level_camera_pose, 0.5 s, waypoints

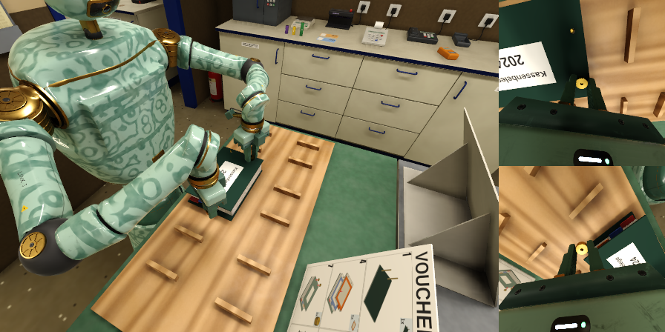R -94 500 330, 0 100 0, -57 0 82, 21. L 14 532 565, 0 100 0, 75 0 66, 21. Base. Camera 609, 1 72 70, 100 -2 0
R476625332500600500443500582021 L504633391500600500575500566021 B500500500

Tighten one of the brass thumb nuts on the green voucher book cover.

R477625332499600500443500582014 L504633392500600500589500545000
